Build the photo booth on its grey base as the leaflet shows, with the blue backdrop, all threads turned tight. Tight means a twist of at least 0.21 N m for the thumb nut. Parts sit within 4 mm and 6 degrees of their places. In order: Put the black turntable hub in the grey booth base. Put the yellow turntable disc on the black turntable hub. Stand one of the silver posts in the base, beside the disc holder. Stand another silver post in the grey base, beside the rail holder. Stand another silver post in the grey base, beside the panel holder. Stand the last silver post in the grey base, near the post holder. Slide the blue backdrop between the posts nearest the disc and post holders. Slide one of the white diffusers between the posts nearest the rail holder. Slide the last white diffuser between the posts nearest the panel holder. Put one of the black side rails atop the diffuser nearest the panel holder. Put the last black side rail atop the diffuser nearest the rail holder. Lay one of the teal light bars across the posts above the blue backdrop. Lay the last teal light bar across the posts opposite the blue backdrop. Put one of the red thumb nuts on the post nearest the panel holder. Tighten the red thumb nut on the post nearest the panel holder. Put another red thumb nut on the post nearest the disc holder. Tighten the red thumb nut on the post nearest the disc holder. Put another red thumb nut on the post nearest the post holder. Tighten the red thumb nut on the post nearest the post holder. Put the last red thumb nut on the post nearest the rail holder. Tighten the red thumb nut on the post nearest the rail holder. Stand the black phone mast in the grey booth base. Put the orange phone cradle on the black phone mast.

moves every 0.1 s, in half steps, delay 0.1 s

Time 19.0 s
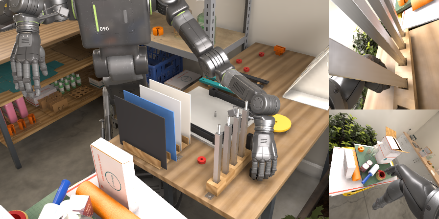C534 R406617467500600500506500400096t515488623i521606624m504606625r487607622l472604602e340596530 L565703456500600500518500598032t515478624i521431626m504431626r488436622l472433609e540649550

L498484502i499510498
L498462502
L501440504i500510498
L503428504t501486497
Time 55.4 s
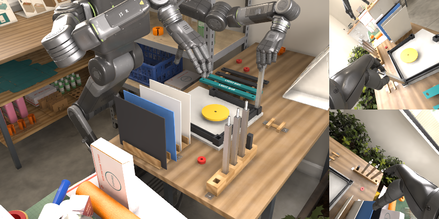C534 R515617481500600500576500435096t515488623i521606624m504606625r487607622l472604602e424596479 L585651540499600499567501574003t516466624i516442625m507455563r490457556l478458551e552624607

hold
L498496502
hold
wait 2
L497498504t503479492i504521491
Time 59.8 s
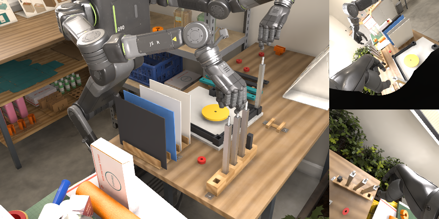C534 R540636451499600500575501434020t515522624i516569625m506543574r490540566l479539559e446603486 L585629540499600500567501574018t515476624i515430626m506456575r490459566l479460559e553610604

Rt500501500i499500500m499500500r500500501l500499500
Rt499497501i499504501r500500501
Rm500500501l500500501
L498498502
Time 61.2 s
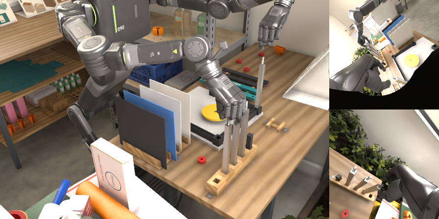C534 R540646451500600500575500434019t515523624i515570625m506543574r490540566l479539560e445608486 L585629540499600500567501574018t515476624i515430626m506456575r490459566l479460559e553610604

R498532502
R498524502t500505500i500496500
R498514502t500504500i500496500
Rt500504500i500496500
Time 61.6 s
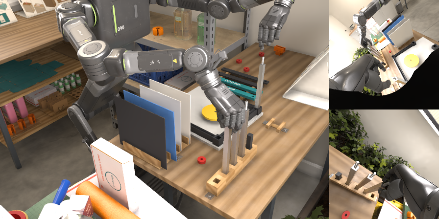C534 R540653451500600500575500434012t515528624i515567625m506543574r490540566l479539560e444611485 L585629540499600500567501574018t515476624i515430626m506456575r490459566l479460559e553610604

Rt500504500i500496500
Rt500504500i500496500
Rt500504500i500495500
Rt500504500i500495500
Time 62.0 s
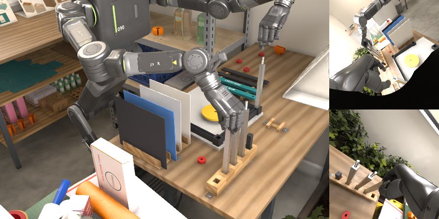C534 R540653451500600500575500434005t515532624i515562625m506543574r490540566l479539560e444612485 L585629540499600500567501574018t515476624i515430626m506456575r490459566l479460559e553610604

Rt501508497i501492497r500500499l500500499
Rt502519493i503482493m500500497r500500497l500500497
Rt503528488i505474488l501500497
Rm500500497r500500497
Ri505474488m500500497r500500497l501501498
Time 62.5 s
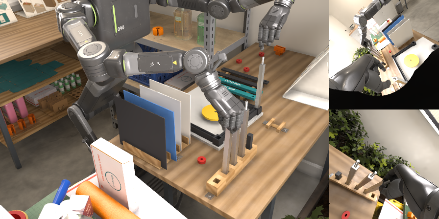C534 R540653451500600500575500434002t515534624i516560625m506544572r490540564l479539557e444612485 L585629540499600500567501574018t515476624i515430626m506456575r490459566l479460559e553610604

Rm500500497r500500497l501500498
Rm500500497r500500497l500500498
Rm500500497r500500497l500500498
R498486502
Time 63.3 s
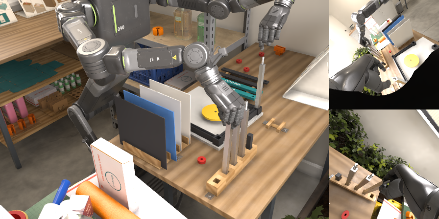C534 R540648451501600500575500434002t515535624i516559625m507544565r491541558l479540552e444608485 L585629540499600500567501574018t515476624i515430626m506456575r490459566l479460559e553610604

R491452551500484500500m500501498r499501499l500501499
R487472579500474500500
R485486599500466500500
R481496610502462500500r500502499
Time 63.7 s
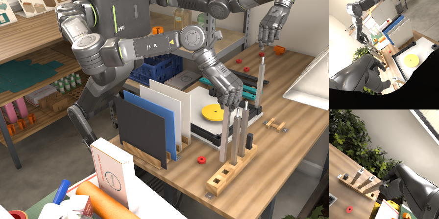C534 R538638459501600500581499441002t515535624i516560625m507545563r490541556l478541551e441605484 L585629540499600500567501574018t515476624i515430626m506456575r490459566l479460559e553610604

R480498616502460500500
R481498614502462500500
R483498615500462500500e488502496
R482500617500460502500
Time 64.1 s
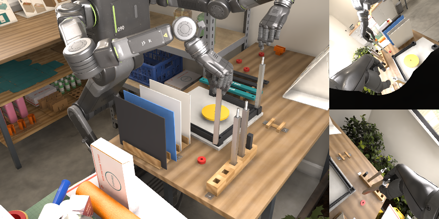C534 R535638481501600500593499464002t515535624i516560625m507545562r490543556l478542551e435607482 L585629540499600500567501574018t515476624i515430626m506456575r490459566l479460559e553610604

R484498617500460502500
R486498617502460500500
R493496616502462500500
R499496617502460500500
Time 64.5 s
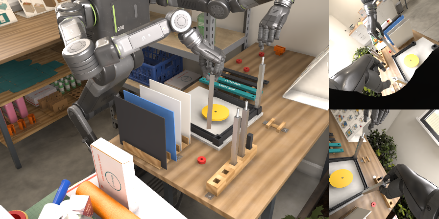C534 R532638504501600500599499490002t515535624i516560625m507545562r490543556l478542551e435608482 L585629540499600500567501574018t515476624i515430626m506456575r490459566l479460559e553609604

R507498616500462500500
R511498614500460500500e548502520
R517498613500462500500e555496525
R521496614502462500500
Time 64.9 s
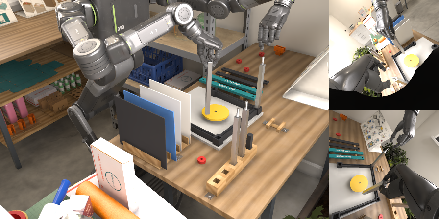C534 R533638526501600500599500517002t515535624i516560625m507545562r490543556l478542551e443609485 L585629540499600500567501574018t515476624i515430626m506456575r490459566l479460559e553609604

R523496612502462500500
R525496612500462500500
R525498612500462498500
R523498612500462498500
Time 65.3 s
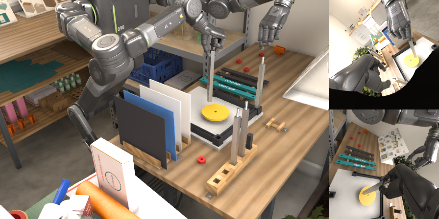C534 R538638548500600500591500542002t515535624i516560625m507545562r490543556l478542551e456609492 L585629540499600500567501574018t515476624i515430626m506456575r490459566l479460559e553609604

R522498610502462498500
R521498602500464500500
R519500585500470500500
R512506562500478498500e535500541
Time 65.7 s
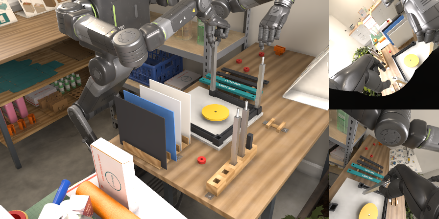C534 R544638570500600500577500564002t515535624i516560625m507545562r490543556l478542551e469609504 L585629541499600500567501574018t515476624i515430626m506456575r490459566l479460559e553609604

R505516535502488498500
R500518516
R497512504
R498502502
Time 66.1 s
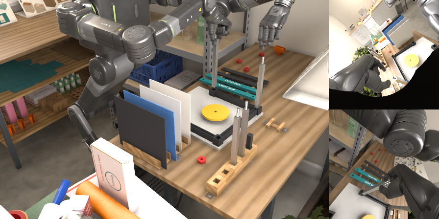C534 R546641579500600501570499572002t515535624i516560625m507545562r490543556l478542551e474610509 L585629541499600500567501574018t515476624i515430626m506456575r490459566l479460559e553609604

hold
hold
hold
hold
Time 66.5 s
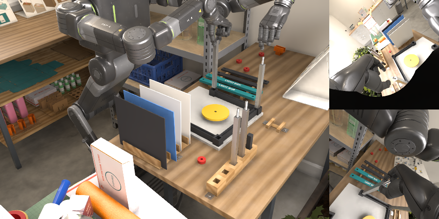C534 R546641579500600501570499571002t515535624i516560625m507545562r490543556l478542551e474611510 L585629541499600500567501574018t515476624i515430626m506456575r490459566l479460559e553609604

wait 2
R496498497
R494498497
hold
R496496499
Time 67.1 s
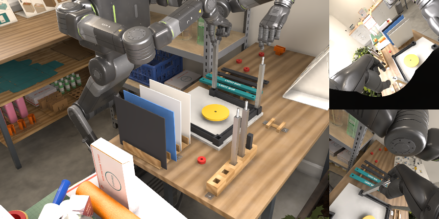C534 R546641579500600501570499571002t515535624i516560625m507545562r490543556l478542551e474611509 L585629541499600500567501574018t515476624i515430626m506456575r490459566l479460559e553609604

Rt504527489
hold
hold
R494498497502500498500
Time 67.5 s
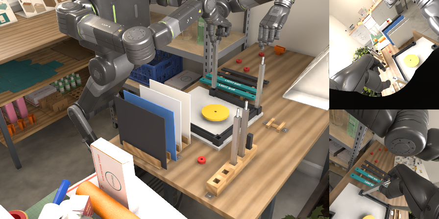C534 R546641579500600501570499571002t515535624i516560625m507545562r490543556l478542551e474611509 L585629541499600500567501574018t515476624i515430626m506456575r490459566l479460559e553609604

R490502497504502499500
R492506497
R494508499
R496510501
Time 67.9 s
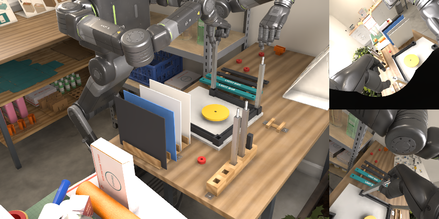C534 R545642578501600503571497571002t515535624i516560625m507545562r490543556l478542551e473612508 L585629540499600500567501574018t515476624i515430626m506456575r490459566l479460559e553609604

R496510501
R496510499
R498510500
R498510500
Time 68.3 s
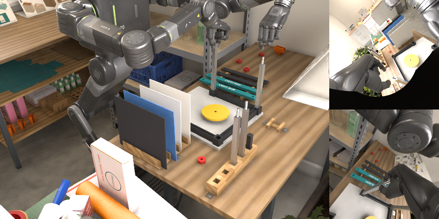C534 R545645579501600503571497571002t515535624i516560625m507545562r490543556l478542551e472614508 L585629541499600500567501574018t515476624i515430626m506456575r490459566l479460559e553609604

R498510500
R496510499
R496510499
R496510499
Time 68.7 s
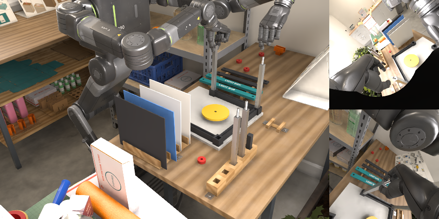C534 R545647579501600503571497571002t515535624i516560625m507545562r490543556l478542551e472615508 L585629541499600500567501574018t515476624i515430626m506456575r490459566l479460559e553609604

R496510499
R496510499
R498510500
R498510500
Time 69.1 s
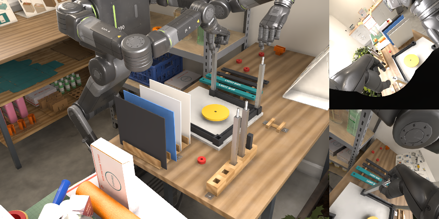C534 R545650579501600503571497571002t515535624i516560625m507545562r490543556l478542551e472617508 L585629541499600500567501574018t515476624i515430626m506456575r490459566l479460559e553609604

R498510500
R496508499
R496506499
hold
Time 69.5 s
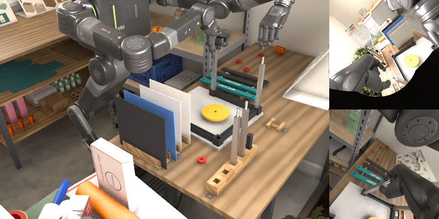C534 R545652579501600503571497571002t515535624i516560625m507545562r490543556l478542551e472618508 L585629541499600500567501574018t515476624i515430626m506456575r490459566l479460559e553609604

hold
R498498500500500500500
hold
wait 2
R496496499
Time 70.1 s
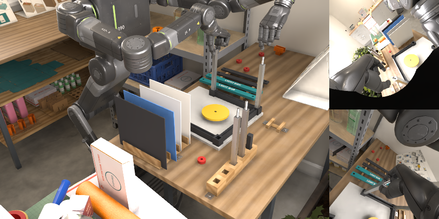C534 R545652579501600503571497571002t515535624i516560625m507545562r490543556l478542551e471618508 L585629540499600500567501574018t515476624i515430626m506456575r490459566l479460559e553609604

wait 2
R498498500
Rt504521492i504478491
Rt501508497i501491497
Rt499500500i499500500
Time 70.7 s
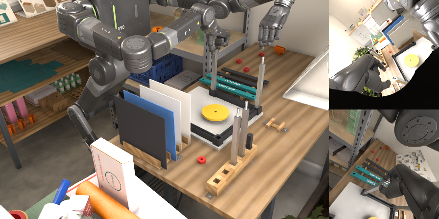C534 R545651579501600503571497571002t516535624i517560625m507545562r490543556l478542551e471618508 L585629541499600500567501574018t515476624i515430626m506456575r490459566l479460559e553609604

Rt499499500i499501500
Rt500499500i500502500
Rt500498500i499502500
Rt500494500i499505500m500500501r500499501l500500501
Rt500493500i499506500m500499505r500498504l501498503
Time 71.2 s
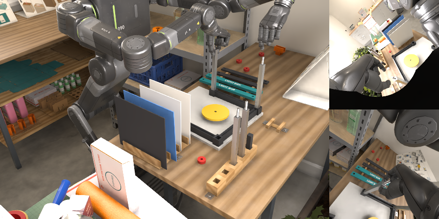C534 R545651579501600503571497571007t515532624i515563626m507545562r490543556l478542551e471618508 L585629541499600500567501574018t515476624i515430626m506456575r490459566l479460559e553609604

Rt500495500i500504500m500499504r500499503l501498505
Rm500499507r500499506l500499503
Rr500499505l500500502
Rm500501504r500500504l500500502
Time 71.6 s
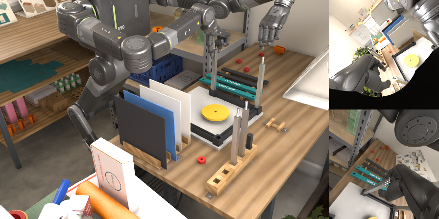C534 R545652579501600503571497571015t515526624i515568626m507543569r490541561l478540555e472618508 L585629541499600500567501574018t515476624i515430626m506456575r490459566l479460559e553609604

Rm500500502r500500502
Rm499500502r500500502l500500502
Rm499500502
Rm500500502l501500502
R496488499t500498500i500502500
R496470499m500500501
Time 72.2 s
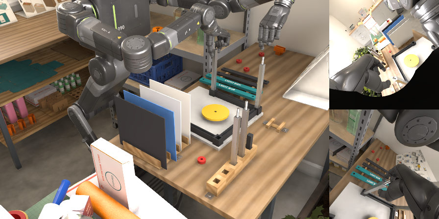C534 R545652579501600503571497571015t515526624i515568626m506543573r490541565l478540558e471618508 L585629541499600500567501574018t515476624i515430626m506456575r490459566l479460559e553609604

R496450499l500499501
R496434499
R497430496
R498430486500504500500
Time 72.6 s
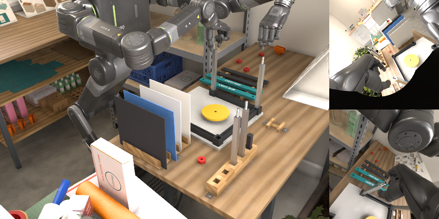C534 R545644578501600503571497571018t515524624i515570626m506543574r490541566l479539560e472614508 L585629541499600500567501574018t515476624i515430626m506456575r490459566l479460559e553609604

R497446465500512500500
R499466435500524500500
R500486409500534500500
R500496395500538500500e454490452
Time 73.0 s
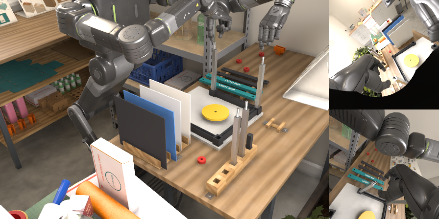C534 R545633572502600503576497565018t515524624i515570626m506543574r490541566l478539560e470608505 L585629541499600500567501574018t515476624i515430626m506456575r490459566l479460559e553609604

R500498393498540500500
R500498393498540500500
R500498395498540502500
R500498393500540502500
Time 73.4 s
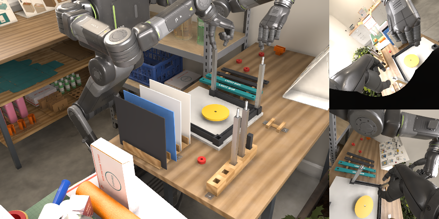C534 R546633551502600502591497542018t515524624i515570626m506543574r490541566l478539560e461606496 L585629540499600500567501574018t515476624i515430626m506456575r490459566l479460559e553609604

R502496391498540500500
R502498391498540500500
R500498393498538500500
R500498393500538500500
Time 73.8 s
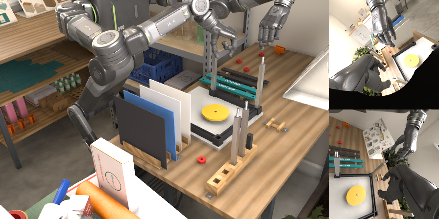C534 R547633529502600501599498516018t515524624i515570626m506543574r490541566l478539560e454606491 L585629540499600500567501574018t515476624i515430626m506456575r490459566l479460559e553610604

R500498391500540500500
R502498393500540502500e481486489
R502498393498540502500
R502496393498540500500
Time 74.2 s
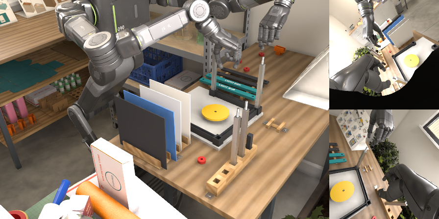C534 R547633508501600501599499489018t515524624i515570626m506543574r490541566l478539560e449605488 L585629540499600500567501574018t515476624i515430626m506456575r490459566l479460559e553610604

R500498393498540500500
R500498393500540500500
R502498393500538502500
R502498395498538500500
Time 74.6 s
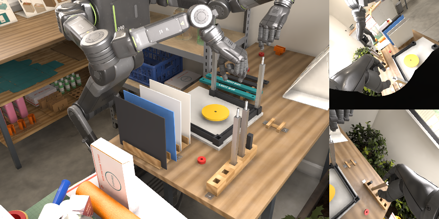C534 R547633486501600500593499462018t515524624i515570626m506543574r490541566l478539560e448603487 L585629540499600500567501574018t515476624i515430626m506456575r490459566l479460559e553610604

R501500399498538500500
R502504411498536500500
R503510434498528500500
R501522460498516500500
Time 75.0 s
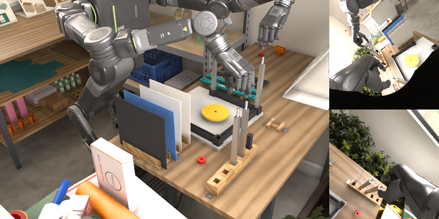C534 R548633466500600500580500440018t515524624i515570626m506543574r490541566l478539560e451602489 L585629540499600500567501574018t515476624i515430626m506456575r490459566l479460559e553610604

R498526482
R497518496
hold
hold
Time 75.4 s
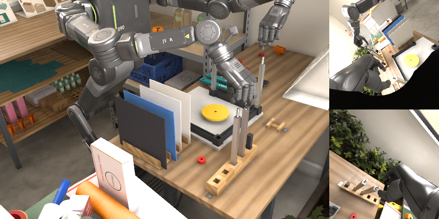C534 R548638460500600500576500435018t515524624i515570626m506543574r490541566l478539560e452603490 L585629540499600500567501574018t515476624i515430626m506456575r490459566l479460559e553610604

hold
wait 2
R499498504
hold
R499496504
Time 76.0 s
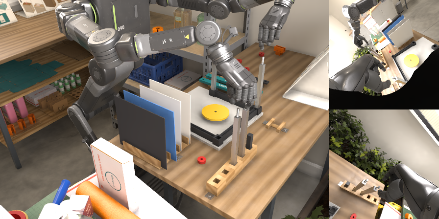C534 R548638460500600499576499435018t515524624i515570626m506543574r490541566l478539560e452603490 L585629540499600500567501574018t515476624i515430626m506456575r490459566l479460559e553610604

hold
hold
R498498502
R498506502
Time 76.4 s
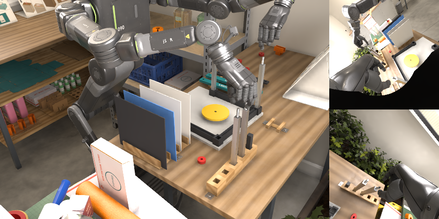C534 R549638461500600499576499435018t515524624i515570626m506543574r490541566l478539560e452603490 L585629540499600500567501574018t515476624i515430626m506456575r490459566l479460559e553610604

R498520502e500504500
R496532501
R494538501
R496540501
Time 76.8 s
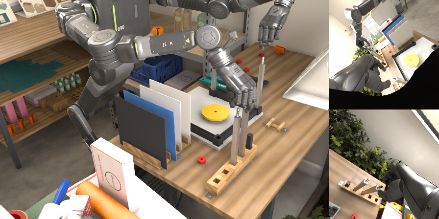C534 R548642461500600500576499435018t515524624i515570626m506543574r490541566l478539560e452604489 L585629540499600500567501574018t515476624i515430626m506456575r490459566l479460559e553610604

R496540501
R496538501t501505500i500494500
R496534499
R496528499t500505500i500494500
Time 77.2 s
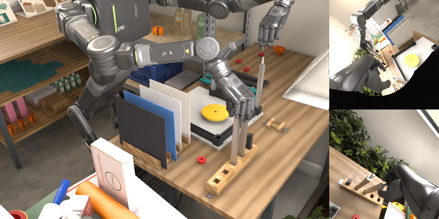C534 R548651461500600500576499435014t515526624i515567626m506543574r490541566l478539560e451609489 L585629540499600500567501574018t515476624i515430626m506456575r490459566l479460559e553610604

Rt500504500i500494500
Rt500504500i500494500
Rt500504500i501493500
Rt500504500i501493500
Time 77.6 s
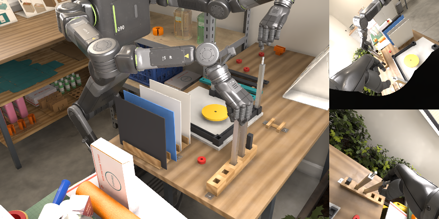C534 R548653460500600500576499435006t515531624i516560626m506543574r490541566l478539560e450611489 L585629540499600500567501574018t515476624i515430626m506456575r490459566l479460559e553610604

Rt500508498i501490497m500500499l501500499
Rt502519493i503481491m500500497r500500497l501500497
Rt503529488i505473486
Ri505474487m500500497r500500497l501500497
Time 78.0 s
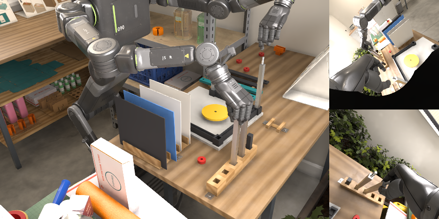C534 R548653460500600500576499435003t515532624i516557625m506544572r490541564l479539558e450611489 L585629540499600500567501574018t515476624i515430626m506456575r490459566l479460559e553610604

Rt503528488i505473487m500500497r500500497l501501497
Rm500500497
Rm500500497r500500497l500500498
Rm500500497l500500498
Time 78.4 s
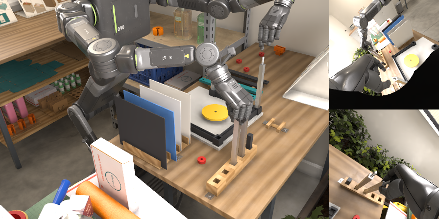C534 R548653460500600500576499435002t515533624i517557626m506544569r490540561l479540555e450611489 L585629540499600500567501574018t515476624i515430626m506456575r490459566l479460559e553610604

R498494502m500500497r500501497l500500498
R498474502
R497450504t504527489m500500497r500501498l500501498
R497432508
